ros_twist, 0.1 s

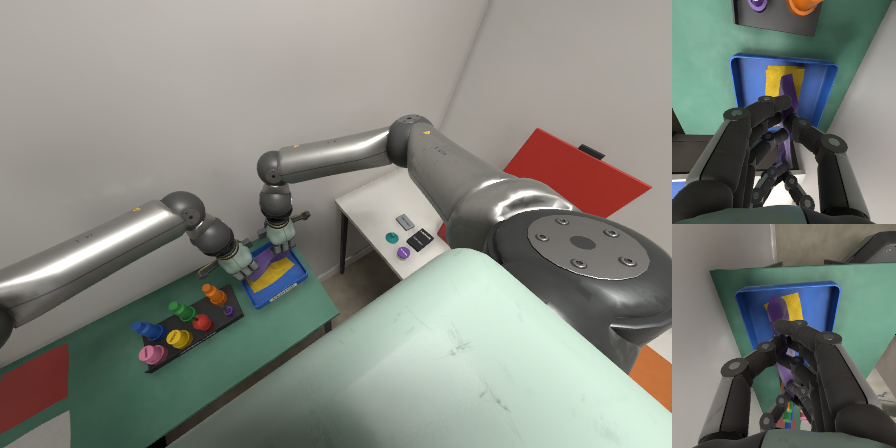R 529 -105 149, 12 10 -99, -99 -3 -13, 0, tips 0 -7 145, 23 -1 145, 0 8 149, -23 -4 145. L 520 8 145, 12 -9 -99, 99 6 11, 0, tips 0 7 145, 23 -1 145, 0 -9 148, -23 0 145. Base. Camera 117 -41 808, 48 -32 -82, -55 -83 0

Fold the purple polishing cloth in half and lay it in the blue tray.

right_twist: {linear: {x: 0.004, y: 0.001, z: 0.068}, angular: {x: 0.05, y: -0.16, z: -0.04}}
right_gripper: {position: 0.000}
right_thumb: {thumb_x: 0.000, thumb_y: 0.000, thumb_z: 0.000}
right_index: {index_x: 0.000, index_y: 0.000, index_z: 0.000}
right_middle: {middle_x: 0.000, middle_y: 0.000, middle_z: 0.000}
right_ring: {ring_x: 0.000, ring_y: 0.000, ring_z: 0.000}
left_twist: {linear: {x: 0.005, y: 0.003, z: 0.066}, angular: {x: -0.03, y: -0.16, z: 0.05}}
left_gripper: {position: 0.000}
left_thumb: {thumb_x: 0.000, thumb_y: 0.000, thumb_z: 0.000}
left_index: {index_x: 0.000, index_y: 0.000, index_z: 0.000}
left_middle: {middle_x: 0.000, middle_y: 0.000, middle_z: 0.000}
left_ring: {ring_x: 0.000, ring_y: 0.000, ring_z: 0.000}
cmd_vel: {linear: {x: 0.000, y: 0.000}, angular: {z: 0.00}}
